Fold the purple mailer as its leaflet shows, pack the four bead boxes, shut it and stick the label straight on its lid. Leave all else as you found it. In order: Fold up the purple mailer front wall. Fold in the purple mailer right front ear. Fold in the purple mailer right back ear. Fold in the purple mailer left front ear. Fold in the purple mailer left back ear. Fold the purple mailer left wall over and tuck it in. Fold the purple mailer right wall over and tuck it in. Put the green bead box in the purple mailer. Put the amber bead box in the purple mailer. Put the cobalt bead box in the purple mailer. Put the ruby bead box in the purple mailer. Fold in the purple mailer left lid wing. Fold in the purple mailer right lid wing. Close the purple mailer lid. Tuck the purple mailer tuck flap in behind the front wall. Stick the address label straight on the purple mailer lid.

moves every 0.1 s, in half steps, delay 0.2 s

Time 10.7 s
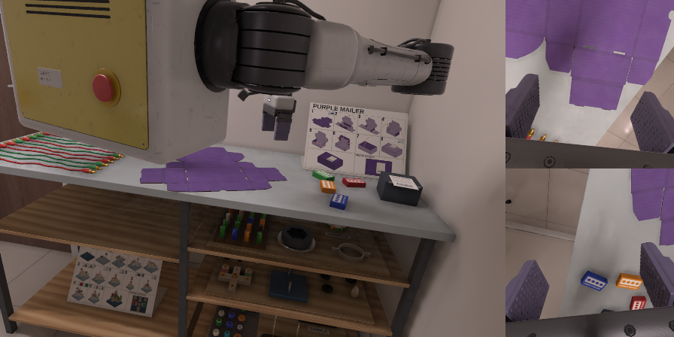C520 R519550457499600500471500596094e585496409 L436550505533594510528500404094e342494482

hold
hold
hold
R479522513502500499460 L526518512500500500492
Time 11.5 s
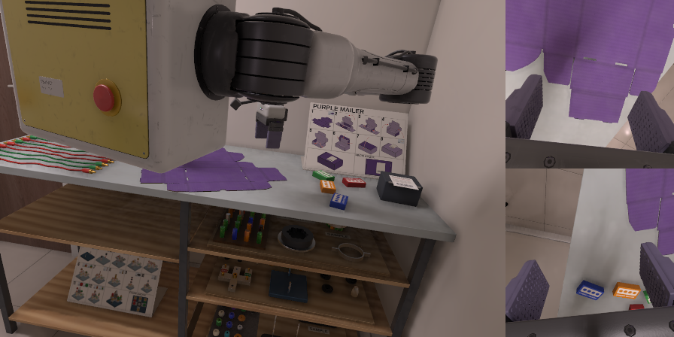C520 R514558461500600500472500596089e582502414 L443556509533594510528500404086e347498487

R472580516500500500460 L543578519501500502500
R481566511502500499460e479534518 L529568512e543526516
R487550506502500499460e482526513 L521554509500500500500
R493526504500500500460e490516506 L511528506
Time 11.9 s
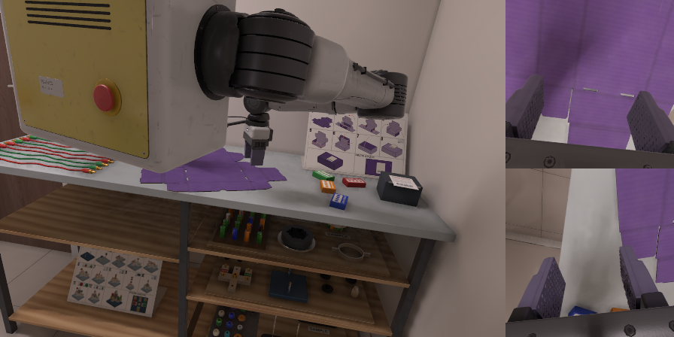C520 R506575465500600500472500596053e574512422 L455573514532594509528500404086e362505494

R498510501501500502461e500502500
Re502498499 L500500500
hold
hold
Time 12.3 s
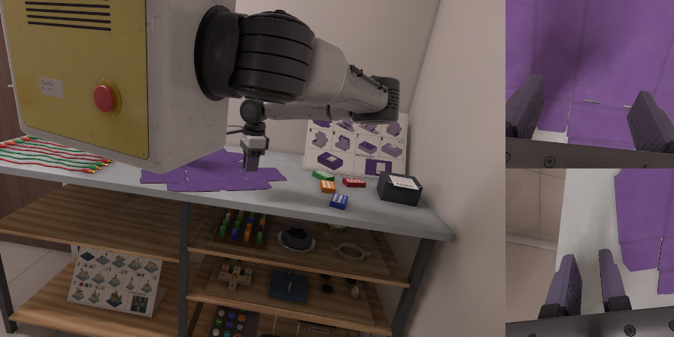C520 R505580466500600501472500596017e572516423 L457578515532594509528500404086e366507496

R499500496500502500500 L501506502
R492508470500508500500 L508532506
R486518444500514500500 L516562510
R480526422499520498500 L521578509
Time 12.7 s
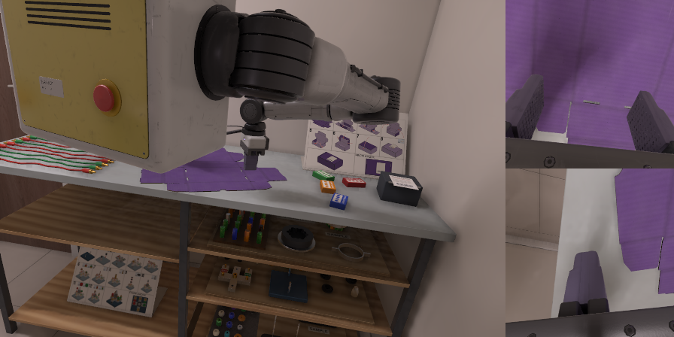C520 R505580465500600501474499596000e572516423 L457579515533594510528500404086e366507496

R476530415500522500500 L518580508
R478538429500520500500 L509566508
R484544448498516501500 L503550503
R491542474498512501500 L498532501
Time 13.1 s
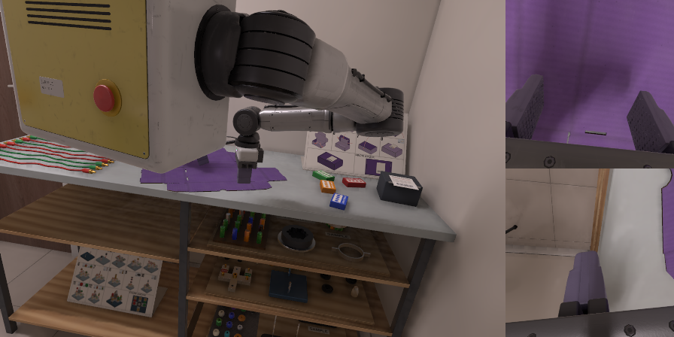C520 R500586449501600501488499599000e574521419 L461596517532594509528500404086e373516497

R496536495500510500500 L500520500e506504500
R500522503 L500514500
L500518500
L500520500
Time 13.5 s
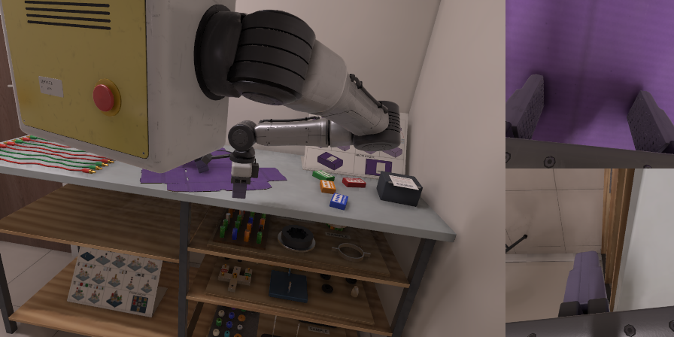C520 R498595444500600500497500600000e573529417 L461601517533594509528500404086e375520497

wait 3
L503522497
L511522488502504499500
L522522473502510499500
R503500497 L536522456499514498500
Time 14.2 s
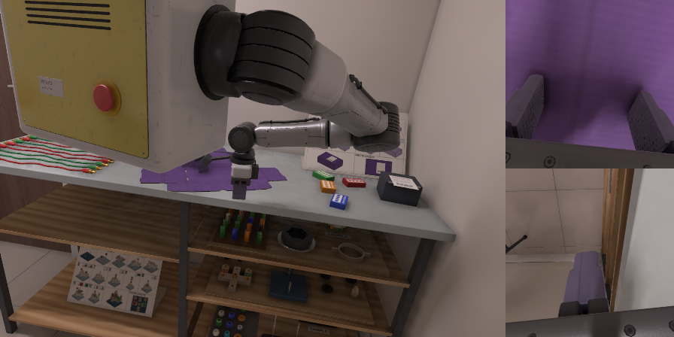C520 R498595444500600500497500600000e573529417 L461601517532594509528500404086e376520497

L542522445499516498500
L543522439500518497500
L541522441500518497500
L541522441500516500500e538512504
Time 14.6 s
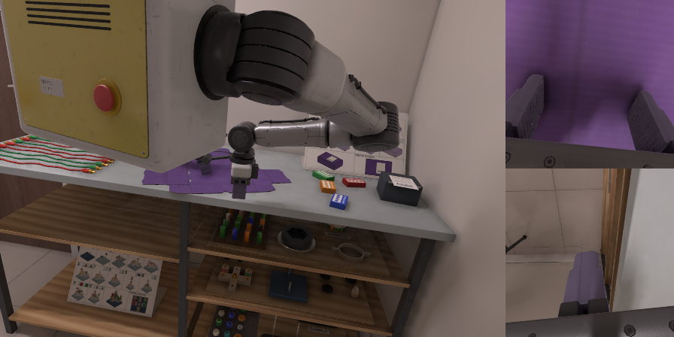C520 R498595445500600501497499600000e573529417 L466601512533594506519500402085e379521497

L539522445500516500500
L536522450500514497500
L527522458499510498500
hold
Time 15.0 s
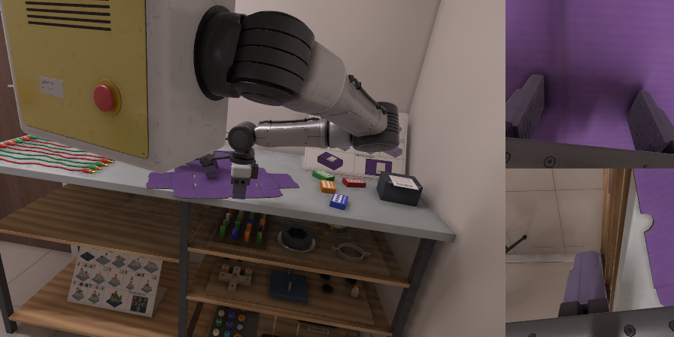C520 R498595445500600501497499600000e573530417 L474601503533594502507500400085e386521499

L505522485
L502522487500502497500
hold
hold
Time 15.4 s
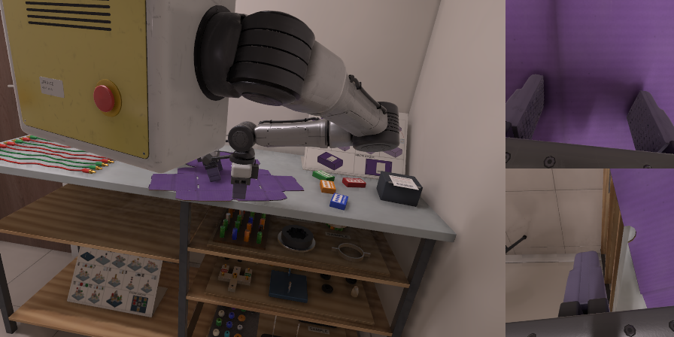C520 R498595445500600501497499600000e573530417 L477601499533594501503500400086e388522499

L503522485499506498500
L501522480500512500500
L500522479500516500500
L497522476499518498500
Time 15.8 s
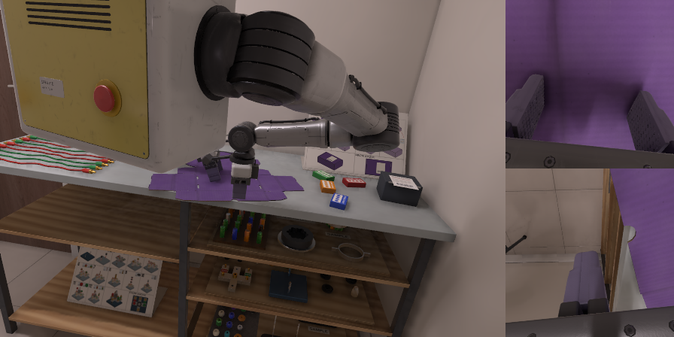C520 R498595445500600501497500600000e573530417 L477601499534594501501500400086e388522499

L496522474499518498500
L493522474498518501500
L493522474498518501500
L493522477500516500500
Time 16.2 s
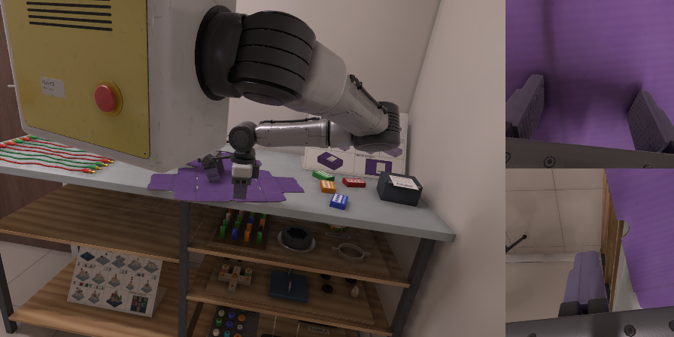C520 R499595445500600501497499600000e573530417 L478601497534594497490500400086e389522499

L494522478498514501500
L493522480498510501500
hold
L494522484498506501500
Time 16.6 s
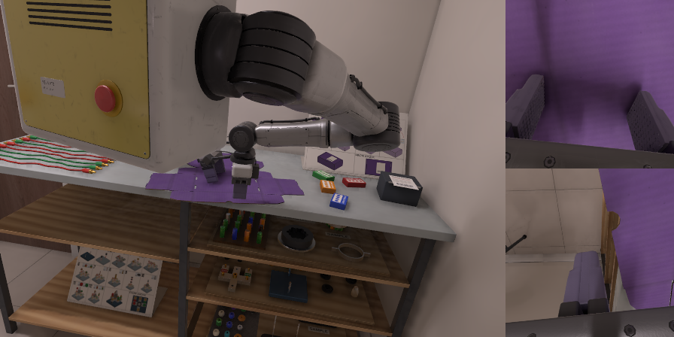C520 R499595445500600501497500600000e573530417 L477601495534594494481500402086e389521499

hold
hold
R508516503500496500500 L494504490500498500500
R515532511500492500500 L493488492500492500500e494486502
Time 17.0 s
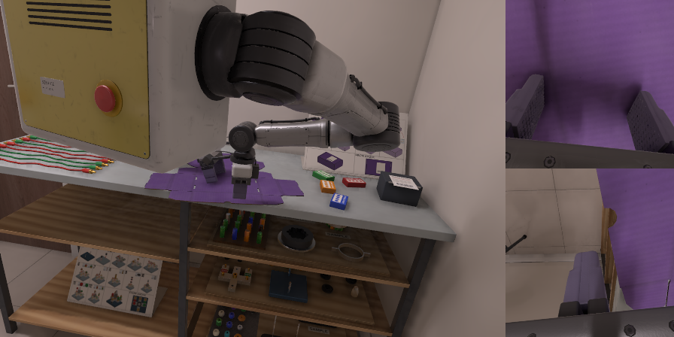C520 R499595445500600501497500600000e573530417 L477601494533594493479500402086e389521499

R511534509500490500500 L495482504500482500500
R504526510500492500500 L496484522500474500500
R501516504 L494494524500470500500
R499508498 L491502521500470500500
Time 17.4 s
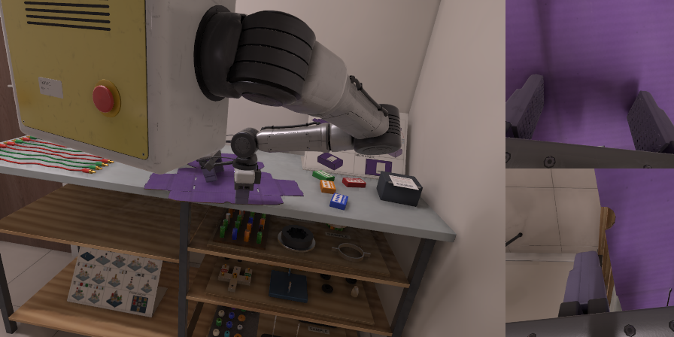C520 R501600446500600500492500600000e573531416 L476599494533594495486500401086e388519499

L496508517500478500500
L497514515500486500500
L498516510
L498516501500498500500
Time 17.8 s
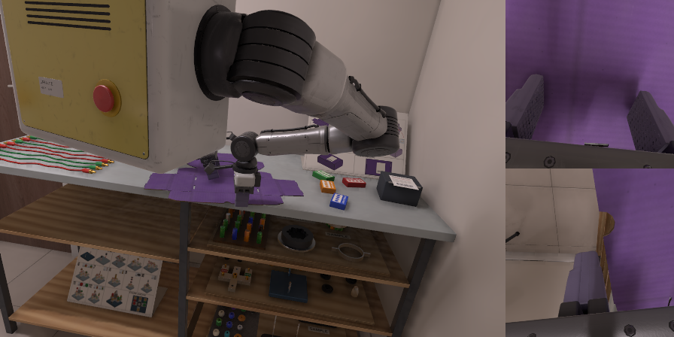C520 R501602447501600500490500600000e573532416 L475599499534594502507500400086e386520499

L499516498
L500518497
L500520497
hold
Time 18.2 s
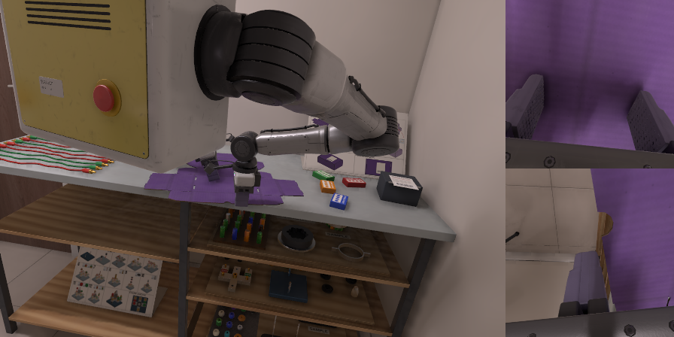C520 R501602447501600500491500600000e573532416 L475601500534594503510500400086e386522498

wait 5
R500506503
R499514508
R499512508
R499504508
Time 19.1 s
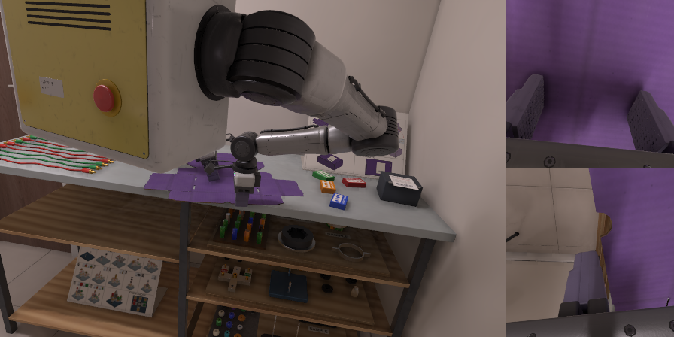C520 R501603447501600500491500600000e572532417 L475601500533594503510500400086e386522498

R499500508
R499498511
R499496511
R498492510
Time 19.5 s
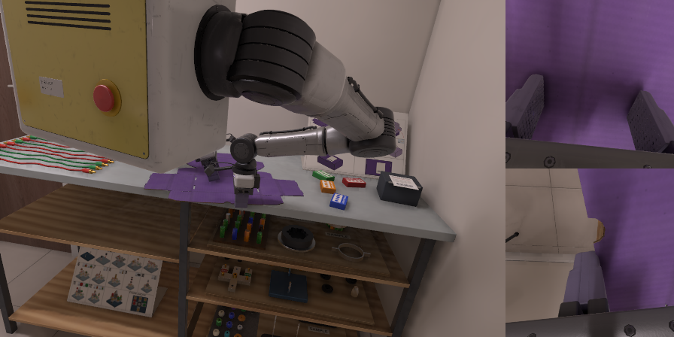C520 R501604449501600500490500600000e571533417 L475601500533594503510500400086e386522498

R497486508
R497480508
R496476511e502480509
R498474513
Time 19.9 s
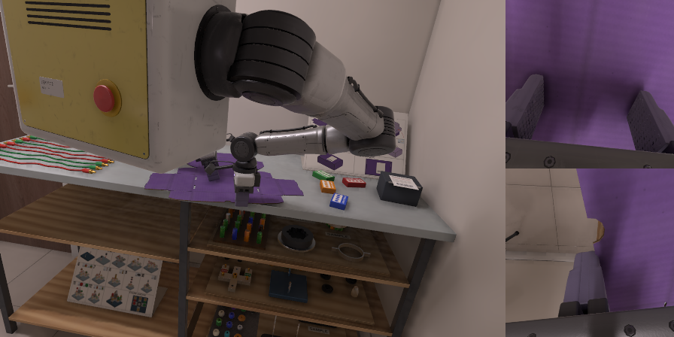C520 R501603449501600499490501600000e571532418 L475601500533594503510500401086e386522498

R496468517
R494462521
R495462528
R495468534
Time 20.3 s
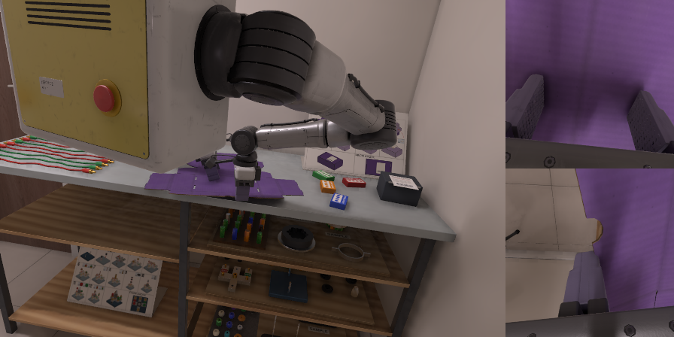C520 R501598451501600499490501600000e572528419 L475601500533594503510500401086e386522498

R493474541
R492480549
R492488558
R491500560 L500520494
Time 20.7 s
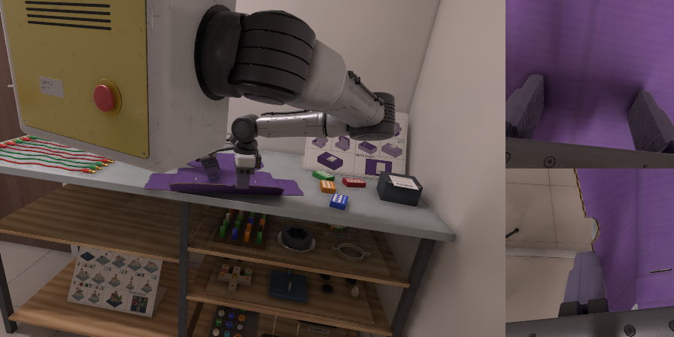C520 R500591456501600499490501599000e571524422 L475601500533594503510500401086e386522498

R495506555
R495514552
R497522548
R497528539
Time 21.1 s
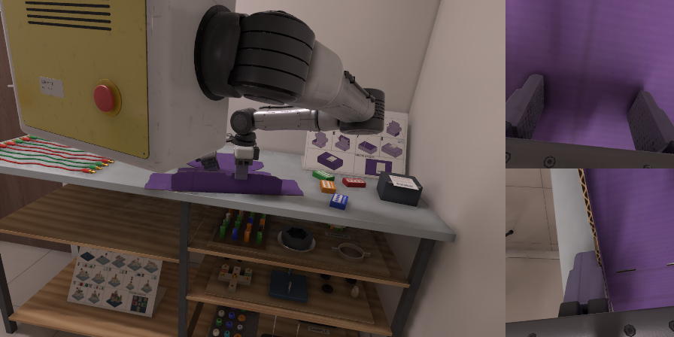C520 R499589468500600500490500599000e566523427 L475601500533594503510500401086e386522498

R498534531
R500536524
R500534516
R501536513
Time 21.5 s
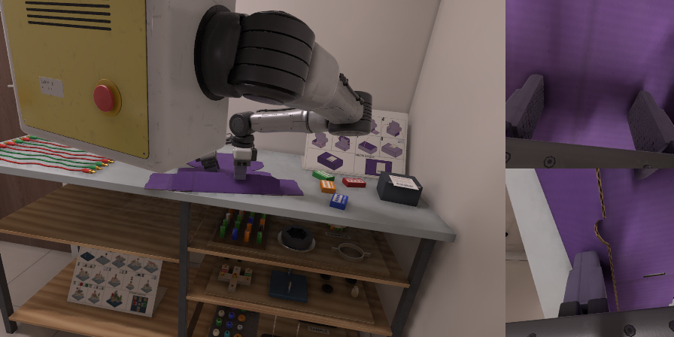C520 R497594477500600500490500600000e561526430 L475601500533594503510500401086e386522498

R501536510
hold
R503514500
R503492492e507488499
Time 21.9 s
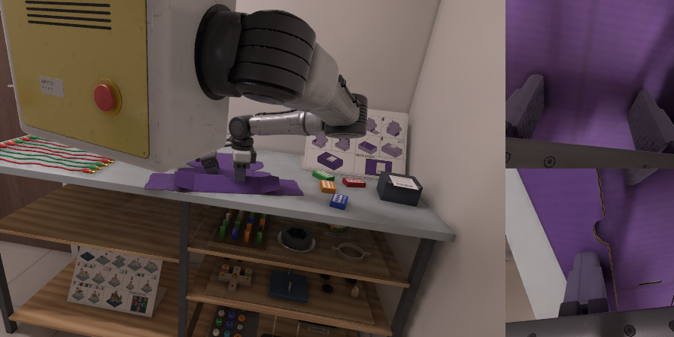C520 R497596479500600500490500600000e559527431 L475601500533594503510500401086e386522498

R506474476
R506464461
R507468447
R507478441
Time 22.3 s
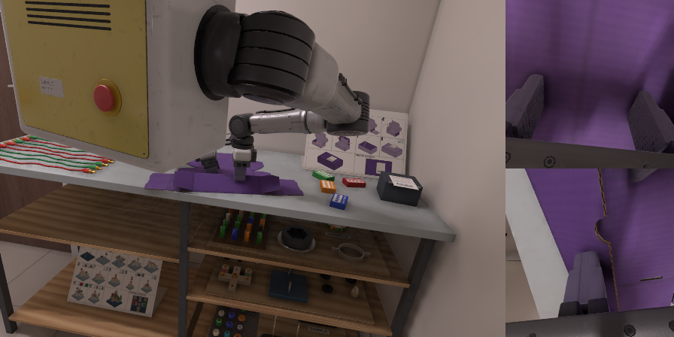C520 R498594477500600500490500600000e561525430 L475601500533594503510500401086e386522498

R507494438
R507504444
R503506463
hold
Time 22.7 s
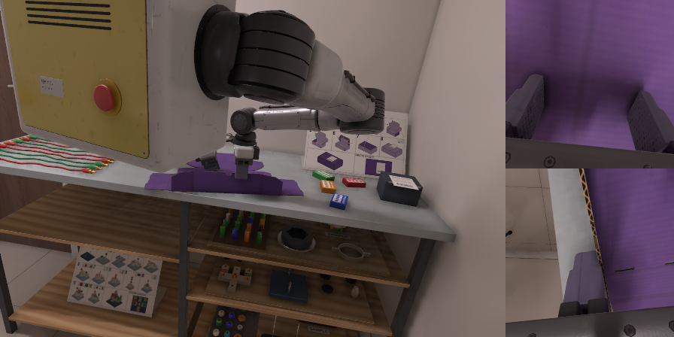C520 R499589466501600501491499600000e568523426 L475601500533594503510500401086e386522498

hold
hold
hold
R525512492
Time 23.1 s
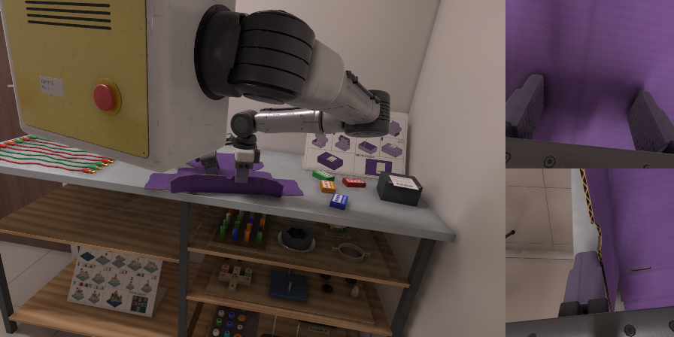C520 R499589461501600501491500600000e569524424 L475601500533594503510500401086e386522498

R550524488
R566532485500498500500
R569536485
R565538486
